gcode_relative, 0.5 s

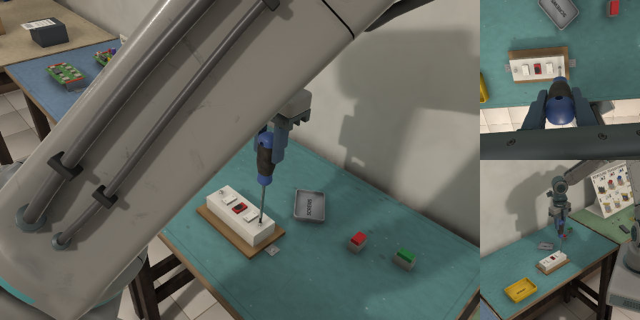R 484 -90 221, 1 0 -100, -46 -89 -1, 31. Base. Camera -13 -214 589, 75 26 -61, 34 -94 2

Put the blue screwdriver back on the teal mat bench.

G91 G1 X21.4 Y35.2 Z19.3 A0.1 B0.0 C-27.6 S25.9
